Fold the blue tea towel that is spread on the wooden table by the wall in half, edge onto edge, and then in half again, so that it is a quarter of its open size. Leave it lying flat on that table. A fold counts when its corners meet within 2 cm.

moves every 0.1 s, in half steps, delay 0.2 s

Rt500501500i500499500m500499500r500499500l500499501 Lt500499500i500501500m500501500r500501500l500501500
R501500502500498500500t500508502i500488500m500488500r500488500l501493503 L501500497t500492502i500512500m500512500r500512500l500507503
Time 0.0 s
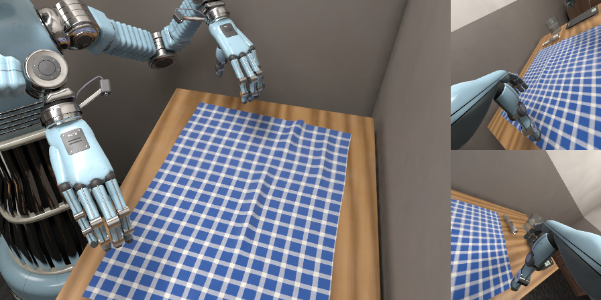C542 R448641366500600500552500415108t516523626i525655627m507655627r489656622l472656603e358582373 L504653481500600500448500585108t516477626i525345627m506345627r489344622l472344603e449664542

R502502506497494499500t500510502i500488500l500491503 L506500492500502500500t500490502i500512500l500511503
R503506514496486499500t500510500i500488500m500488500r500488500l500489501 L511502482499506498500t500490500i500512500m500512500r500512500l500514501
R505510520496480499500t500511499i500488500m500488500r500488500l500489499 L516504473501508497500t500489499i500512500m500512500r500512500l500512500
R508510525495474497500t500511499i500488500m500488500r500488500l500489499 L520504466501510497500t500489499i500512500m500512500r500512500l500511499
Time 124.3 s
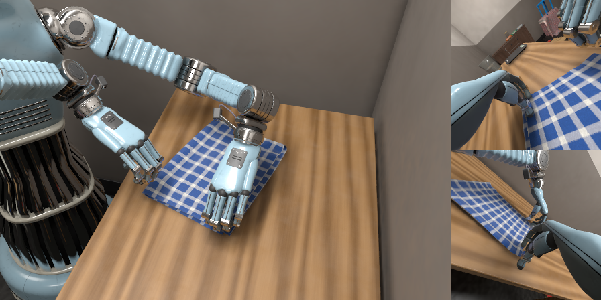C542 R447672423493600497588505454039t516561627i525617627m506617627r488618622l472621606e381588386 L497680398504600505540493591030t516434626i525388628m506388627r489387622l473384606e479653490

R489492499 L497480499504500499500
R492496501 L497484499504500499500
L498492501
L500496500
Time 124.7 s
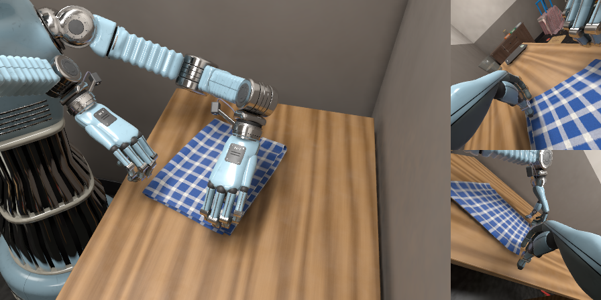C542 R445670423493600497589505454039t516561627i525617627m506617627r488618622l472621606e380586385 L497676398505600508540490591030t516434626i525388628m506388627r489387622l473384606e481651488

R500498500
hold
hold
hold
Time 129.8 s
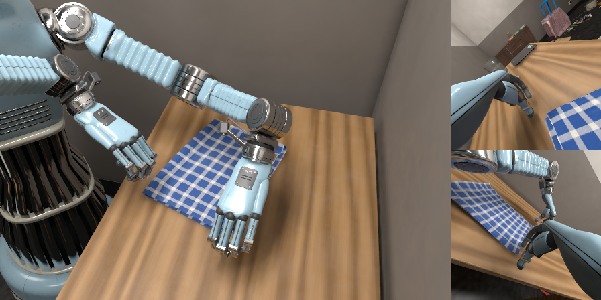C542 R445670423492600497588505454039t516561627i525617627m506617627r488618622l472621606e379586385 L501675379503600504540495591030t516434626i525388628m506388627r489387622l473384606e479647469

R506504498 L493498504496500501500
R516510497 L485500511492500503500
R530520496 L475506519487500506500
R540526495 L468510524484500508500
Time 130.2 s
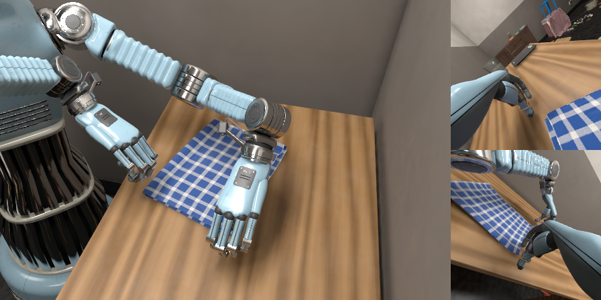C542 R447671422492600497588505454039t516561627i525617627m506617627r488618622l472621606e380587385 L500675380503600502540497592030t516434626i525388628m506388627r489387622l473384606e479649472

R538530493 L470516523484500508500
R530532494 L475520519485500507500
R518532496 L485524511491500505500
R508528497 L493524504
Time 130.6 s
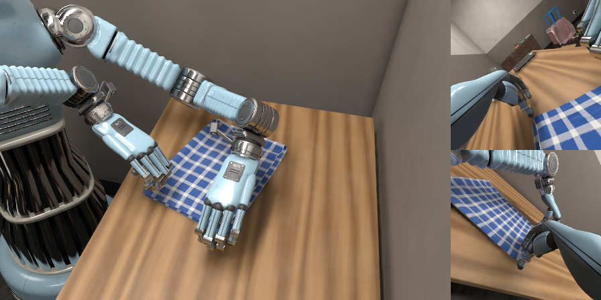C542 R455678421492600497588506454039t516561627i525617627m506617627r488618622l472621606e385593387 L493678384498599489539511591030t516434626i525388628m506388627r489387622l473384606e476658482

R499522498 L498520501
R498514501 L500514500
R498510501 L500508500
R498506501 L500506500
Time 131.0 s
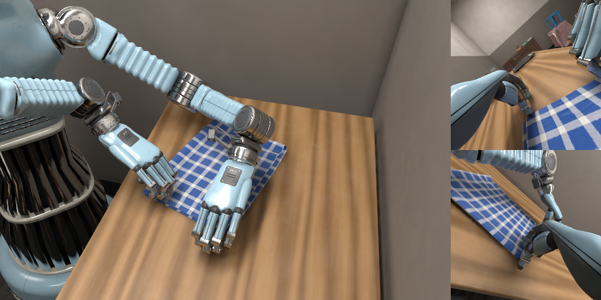C542 R456683421492600497588505454039t516561627i525617627m506617627r488618622l472621606e386597387 L492683385496599488540512591030t516434626i525388628m506388627r489387622l473384606e475661483

R497506503i500501500
R495506504
R491504505
R489504506i501500501
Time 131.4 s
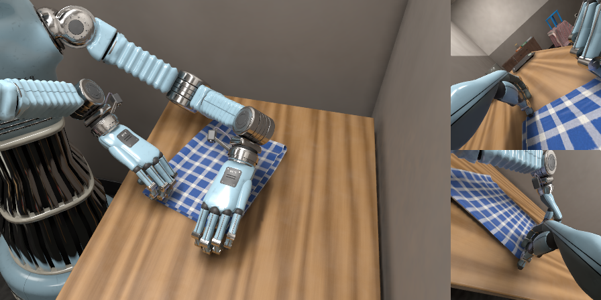C542 R456683421493600496588504453040t516561627i524617627m506617627r488618622l472621606e386597387 L492683385497599488539512591030t516434626i525388628m506388627r489387622l473384606e475661483

R489504506
R489506506
R489506506
R491506505
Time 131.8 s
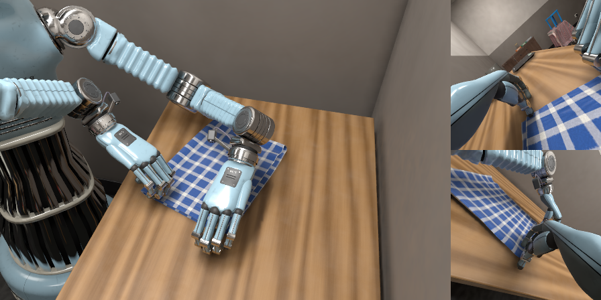C542 R454683422494600496588504453041t516561627i525619627m506617627r488618622l472621606e386597387 L492683385497599488539512591030t516434626i525388628m506388627r489387622l473384606e475661483

Ri500497501
Ri499496500
hold
Ri499495500
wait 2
Ri500496500
hold
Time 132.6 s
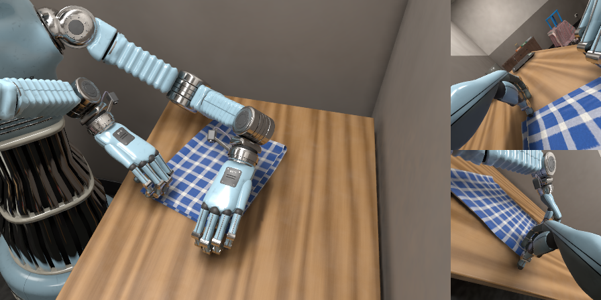C542 R454683422494600496588504454040t516561627i525617627m506618627r488618622l472621606e386597387 L492683385497599488539512591030t516434626i525388628m506388627r489387622l473384606e475661483

hold
R498506501 L500502500
R499506498 L500498500
L498492501
Ri500498501 L496488499
Ri500499501m500501501 L493492498
L490498497
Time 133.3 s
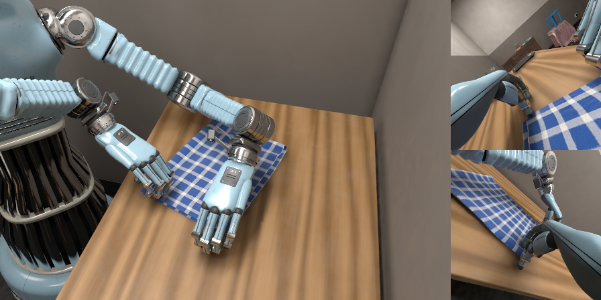C542 R454683422493600496589504454038t516561627i525616627m506616627r488618622l472621606e386597387 L492682385497599488539512591030t516434626i525388628m506388627r489387622l473384606e475660483

Ri500500501 L493506498
L497510499
Rm500502501 L500512500
L500510500
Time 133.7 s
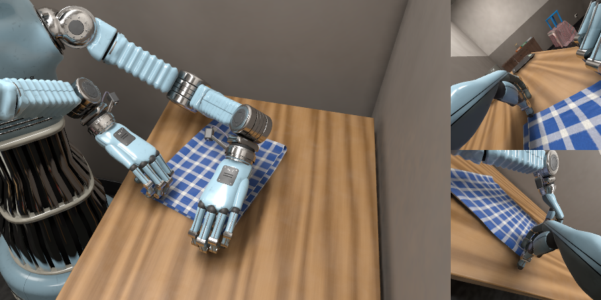C542 R454683422493600496589504454039t516561627i525616627m506617627r488618622l472621606e386597387 L491682384497599488540512591030t516434627i525388628m506388627r489387622l473384606e475661484

R494506502i500501500m500502500
R492506503
R491506505
R489506506
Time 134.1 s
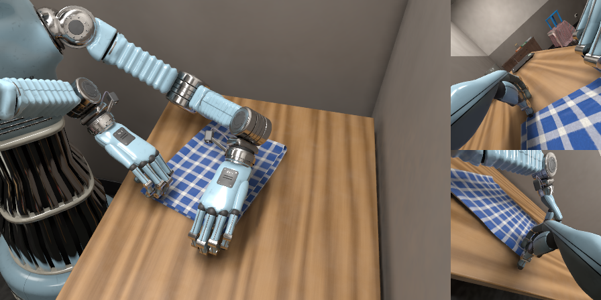C542 R454683422493600496588504454040t516561627i525617627m506618627r488618622l472621606e386597387 L491683384497599488539512591030t516434626i525388628m506388627r489387622l473384606e474661484

R489506506
R490506508m500499501
R490506508i499497501
R490506508
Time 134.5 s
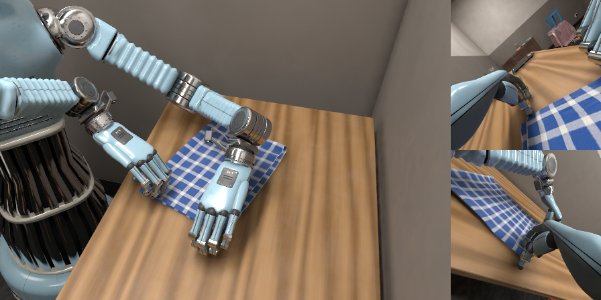C542 R452683423494600496588504453041t516561627i525619627m506619627r488618622l472621606e386597387 L491683384497599488539512591030t516434627i525388628m506388627r489387622l473384606e475661484

Rm500498500
Ri500496500m500497500
Ri500496500
Ri500495500
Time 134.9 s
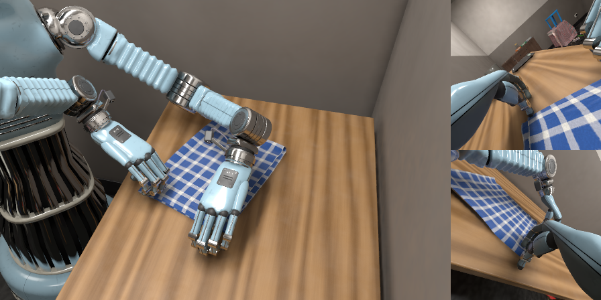C542 R451683424494600496588504453040t516561627i524617628m506618628r488618622l472621606e386597387 L491683384497599488539512591030t516434627i525388628m506388627r489387622l473384606e475661484

hold
Rm500497499
R496506501
R496504501i501496500 L500506500
L502506499
L505506496
L507506496t499500500
L509504495
Rm500501501 L510504492
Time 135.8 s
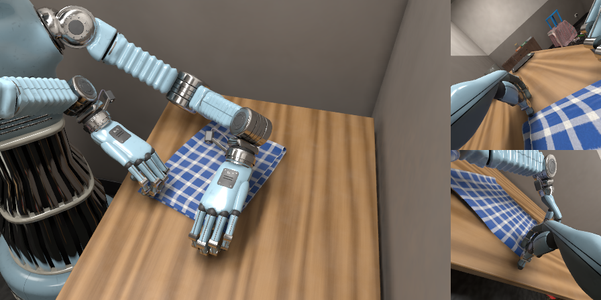C542 R451683424493600496588504453039t516561627i526617628m506616627r488618622l472621606e386597387 L491683384496599489539512591030t517434627i525388628m506388627r489387622l473384606e475661483

Ri499498500 L508504493
Rm500502501 Lt499500500
Rm500502500
Rm500502500
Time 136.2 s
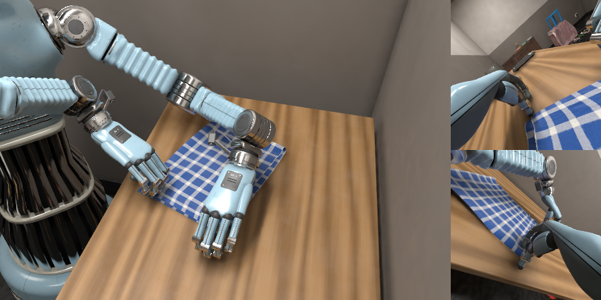C542 R451683424493600496588504454039t516561627i525616627m506616627r488618622l472621606e386597387 L493683383497599489539512591030t516434627i525388628m506388627r489387622l473384606e475660481

Rm500502500
Ri500499500
R498498501
R498494501
R498486501
R498476501i500501500
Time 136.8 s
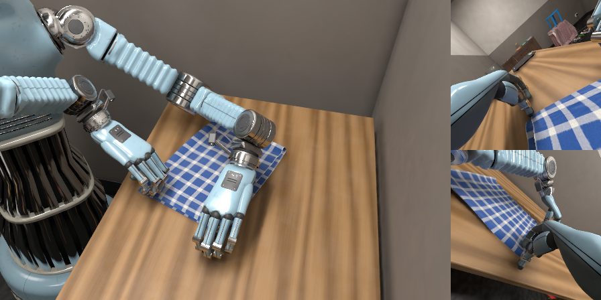C542 R451682424492600497588505454039t516561627i525616627m506618627r488618622l472621606e386597387 L493683383497599488539512591030t516434626i525388628m506388627r489387622l473384606e475661481

R497470497m500499500 L499498498t499501500
R492470496 L499494496
R486470496i500501500 L497488491
R484470495 L495482485t501500500
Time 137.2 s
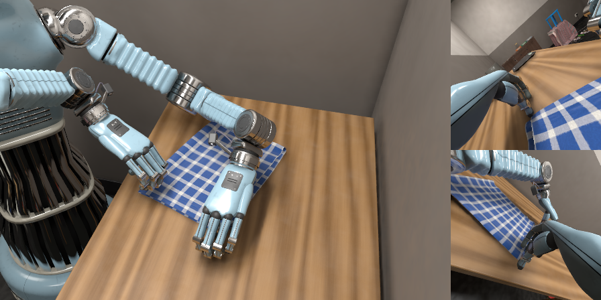C542 R450676423493600497588505454039t516561627i525617627m506617627r488618622l472621606e384592386 L493683382497599488539512591030t515435626i525388628m506388627r489387622l473384606e475660481

R480474492 L504476480509500495500
R477478489 L515472476516500492500
R479484488e477476489 L527470480518500492500
R484488491 L532476489516500492500
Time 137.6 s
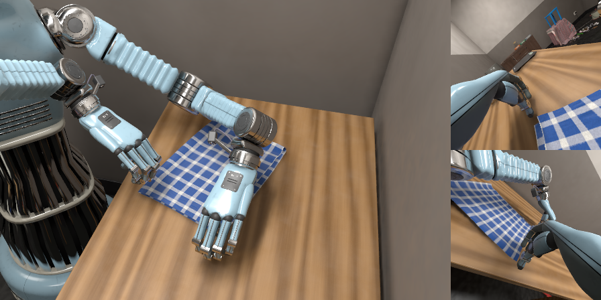C542 R446671422493600497588505454040t516561627i525617627m506617627r488618622l472621606e379588384 L494678378499600495540505592030t516434627i525388628m506388627r489387622l473384606e477655475

R489492493 L527484497511500494500
R490496495 L516492499505500496500
hold
hold
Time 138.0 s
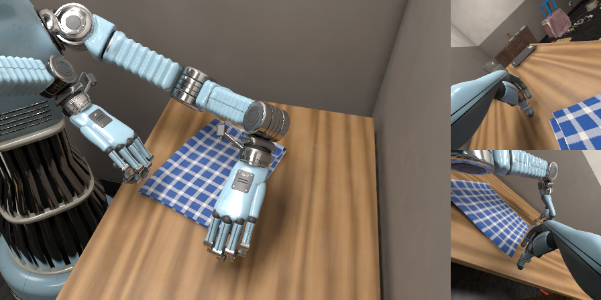C542 R443669420493600497589505454040t516561627i525617627m506617627r488618622l472621606e376585383 L500675377503600504540495591030t516434627i525388628m506388627r489387622l473384606e479647468

R500500500 L501500502
hold
R501498502 L497498503502500499500
R510500509500494500500 L491500511505506496500
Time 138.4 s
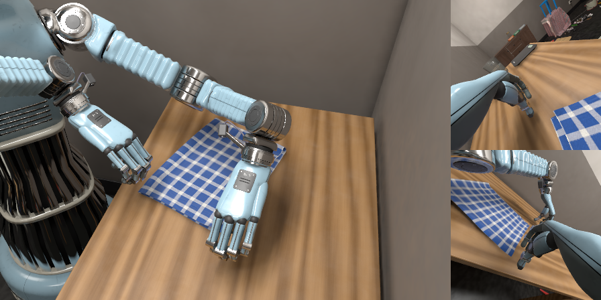C542 R443669420492600497588505454040t516561627i525617627m506617627r488618622l472621606e376585383 L501675377504600504540495591030t516434627i525388628m506388627r489387622l473384606e479647468

R519502519500486500500 L487502523508512491500
R534508533500478500500 L484502539510518486500
R549514545500472500500 L483504550512522485500
R557520550502472499500 L485508549510522486500
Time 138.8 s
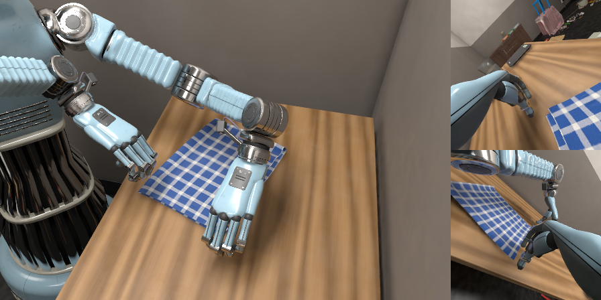C542 R448670424492600496593506463040t516561627i525617627m506617627r488618622l472621606e378586384 L498675383511599509547487587030t516434627i525388628m506388627r489387622l473384606e480647471

R557528548501474497500 L490514544508520487500
R543534540499480498500 L495518529505514490500
R527538529499488498500 L497522516504508494500
R513536514501494497500 L498520507
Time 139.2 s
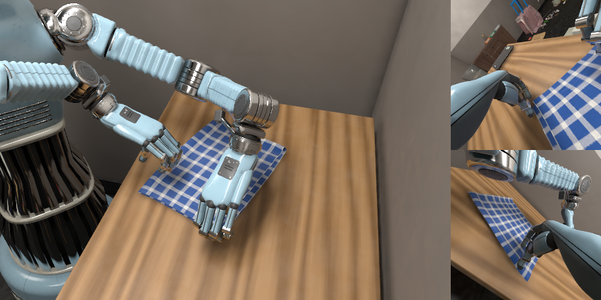C542 R459676434493600494598506481040t516561627i525617627m506617627r488618622l472621606e386592388 L497678392522597512557477579030t516434627i525388628m506388627r489387622l473384606e481647477

R506532504 L499518503
R501524502 L500514500
R499514503 L500510500
R498506501 L501506497500500500500
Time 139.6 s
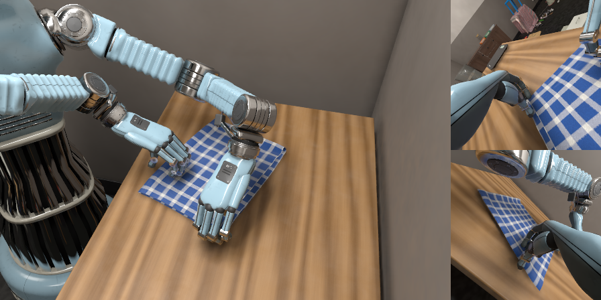C542 R461683436494600495599505484040t516561627i525617627m506617627r488618622l472621606e389598389 L497682393523596513558476578030t516434627i525388627m506388627r489387622l473384606e481649477

L505506496
L507504496
L509504495i500498501
L511504494i500497501
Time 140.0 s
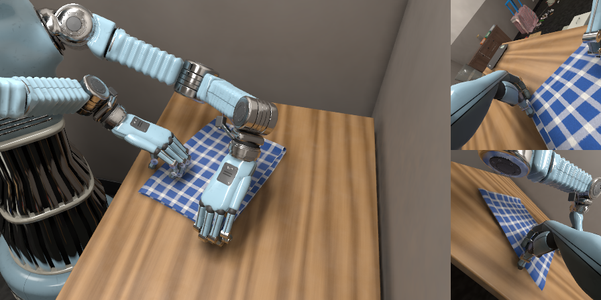C542 R461683436495600495599504483040t516561627i525617627m506617627r488618622l472621606e389599389 L497682392523597512558476578029t516434627i525389627m506388627r489387622l473384606e481648476

L510504492
L512504492
L510504492i500496501
L509504495
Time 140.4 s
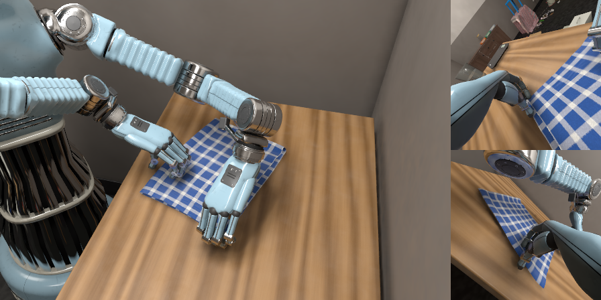C542 R461683436495600495599504483040t516561627i525617627m506617627r488618622l472621606e389599389 L499682391523597512558476578030t516434627i525389627m506388627r489387622l473384606e481647474

L507504496
Ri501500501 L506504498
hold
hold
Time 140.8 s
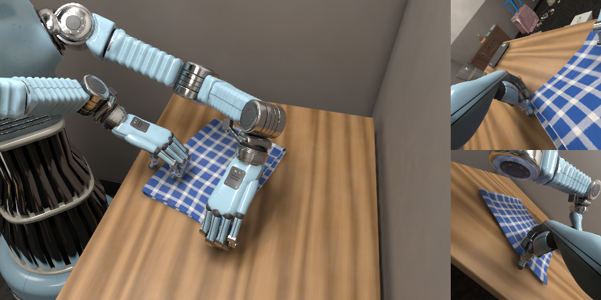C542 R462683436495600495599504483040t516561627i525617627m506617627r488618622l472621606e389599389 L501682390523597512558476578030t516434627i525387627m506388627r489387622l473384606e481647473

L502504499
Ri500501501 L502502499i500498501
L499496498
L497490497
R498504501 L494480494i500501500
L492474496
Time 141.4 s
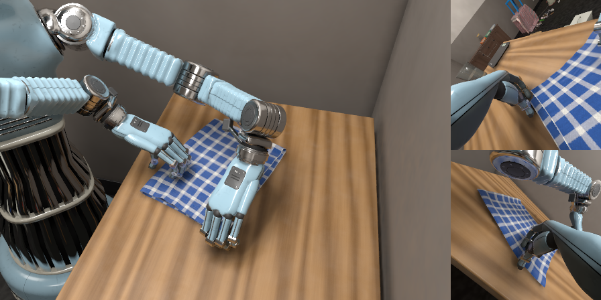C542 R462683436495600495599504483039t516561627i525617628m506617627r488618622l472621606e389599389 L500681389523596513558476578031t516434627i525386628m506388627r489387622l473384606e481646472

L493472504i500502499
L494476513
Ri500502500 L494486521i500501500
L496494518
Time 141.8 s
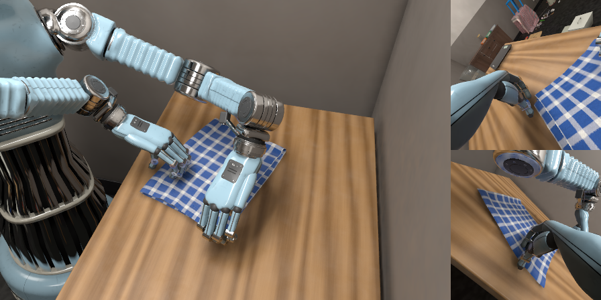C542 R462683436495600495599504483039t516561627i525617628m506617627r488618622l472621606e389599389 L499676390524596513558476578030t516434627i525388627m506388627r489387622l473384606e482645473

hold
hold
hold
hold
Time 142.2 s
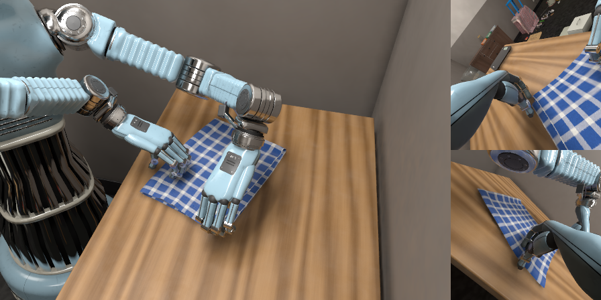C542 R462683436495600495599504483040t516561627i525617627m506617627r488618622l472621606e389599389 L499675393523596513558476578030t516434627i525388628m506388627r489387622l473384606e482645476

hold
L499500498
hold
hold
L500500500
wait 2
L494498494494496506500
L487498487489490512500
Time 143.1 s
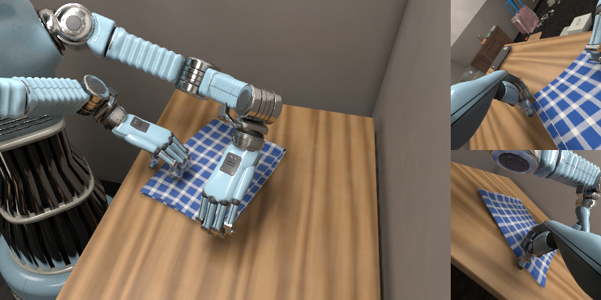C542 R462683436495600495599504483040t516561627i525617627m506617627r488618622l472621606e389599389 L499675392523596513558476578030t516434627i525388628m506388627r489387622l473384606e482645475

L477502482484486516500
L469506477481484519500
L470512479481482519500
L475516483481482519500
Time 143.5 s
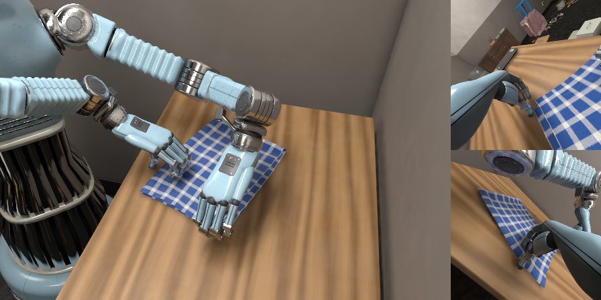C542 R462683436495600495599504483040t516561627i525617627m506617627r488618622l472621606e389599389 L494675389513599505553489584030t516434627i525388628m506388627r489387622l473384606e480651478

L482522489481484519500
Ri501502501 L490524495482488517500
L496522499488494508500
L498520501
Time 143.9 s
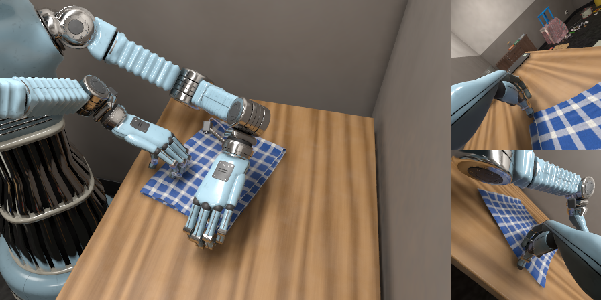C542 R462683436495600495599504483040t516561627i525617627m506617627r488618622l472621606e389599389 L489679385499600492542508590030t516434627i525388628m506388627r489387622l473384606e475661483

L500516500500500500500
L500510500
L503504497
Ri500502500 L507504496
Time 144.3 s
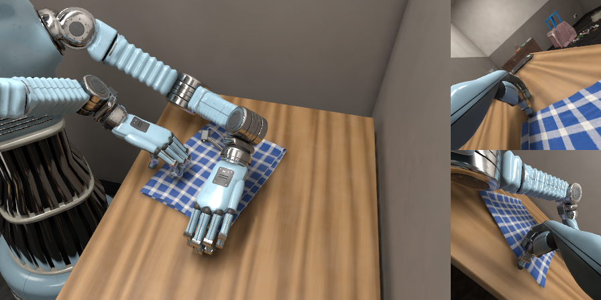C542 R462683436495600495599504483040t516561627i525617627m506617627r488618622l472621606e389599389 L489683385497599488540513591030t516434626i525388628m506388627r489387622l473384606e474663484

L509504495
L510502492
L510502492
Ri500501501 L512502492
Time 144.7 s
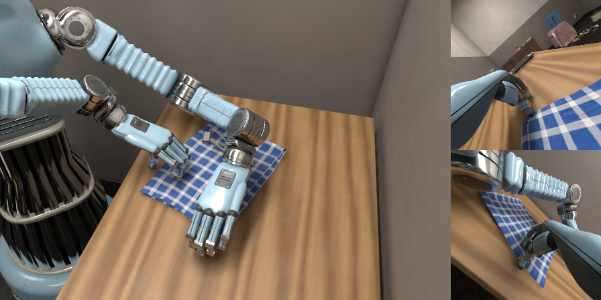C542 R461683436495600495599504483040t516561627i525618627m506617627r488618622l472621606e389599389 L490683383497599488540512591030t516434626i525388628m506388627r489387622l473384606e474662482

L513502494
L511502494
R498500501 L508502493t499500500
R498494501 L507502496
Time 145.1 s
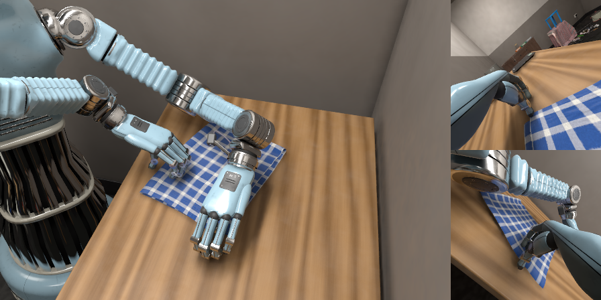C542 R461683436495600495599504483040t516561627i525618627m506617627r488618622l472621606e389599389 L493683382497599488540512591030t517434626i525388628m506388627r489387622l473384606e475661480

R497480499 L506502498
R494468496
R489466491i500499500
R488472489i500499499 Lt499501500
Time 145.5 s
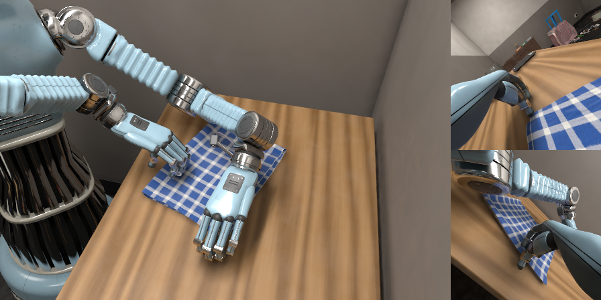C542 R461680436494600495599505484040t516561627i525619628m506617627r488618622l472621606e387596389 L494683381497599488540512591030t516434626i525388628m506388627r489387622l473384606e475660479

R492486494
hold
hold
Lt500501500
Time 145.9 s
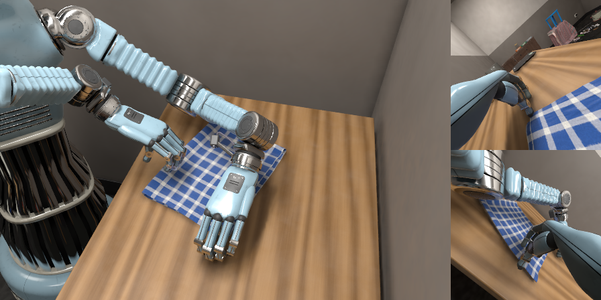C542 R459675434494600495599505483040t516561627i525618627m506617627r488618622l472621606e385593387 L494683381497599488540512591030t516434626i525388628m506388627r489387622l473384606e475660479

L500500500
R502500499 L501494502
L501488502
R498498501 L499474498
R494496496 L499460496
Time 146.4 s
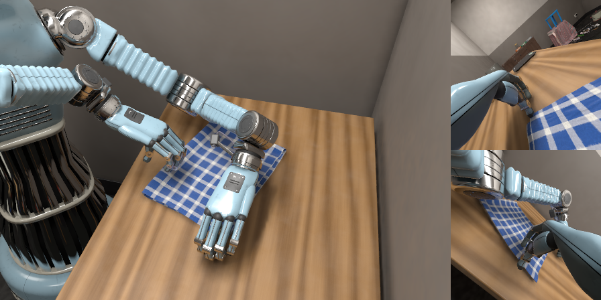C542 R459676434494600495599505483040t516561627i525618627m506617627r488618622l472621606e385593387 L494682381497599488540512591030t516434626i525388628m506388627r489387622l473384606e475660479

R492492482 L506454500504496499500t501500500
R495488466e478484486 L518456509508492497500
R517486456500504500500 L536468530506488498500
R541486452501506497500 L552482552504484499500
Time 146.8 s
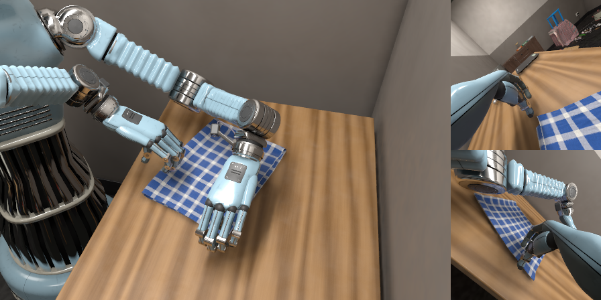C542 R459673429494600495598505483040t516561627i525618627m506617627r488618622l472621606e382591385 L497672382498600491536509593030t517434627i525388628m506388627r489387622l473384606e478655479

R554492454501508496500 L557496561504482499500
R559492450500510494500 L555496564504482499500
R560492452500510494500 L553496564504480499500
R562494452500510494500 L553500564502480499500
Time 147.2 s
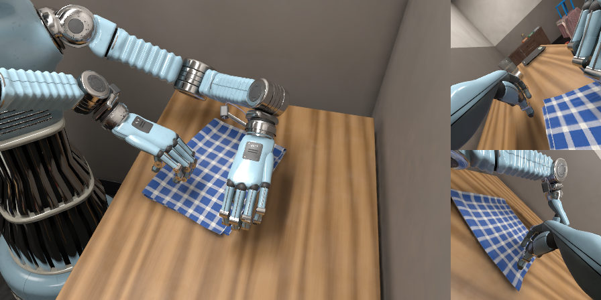C542 R470672420496600496597503478040t516561627i525618627m506617627r488618622l472621606e382591385 L508671395500600493525506597030t517434627i525388628m506388627r489387622l473384606e480652489

R565496448499510492500 L553502562502480499500
R564498447499510492500 L550502559500478500500
R564500447499510492500 L544504555500476500500
R564502447500510494500 L541506554500476500500
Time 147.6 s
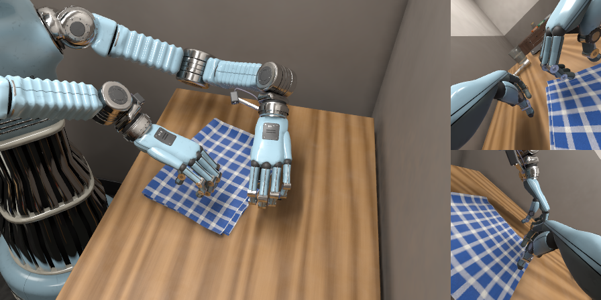C542 R486671407501600496595498470040t516561627i525618627m506617627r488618622l472621606e386596387 L521671410501600494506506600030t517434627i525388628m506388627r489387622l473384606e479652500

R564504447500510494500 L538506550500476500500
R564506447497510492500 L535506547497476499500
R563510449497510492500 L530508545497478499500e488504544
R558512453499508492500 L524510540497480499500
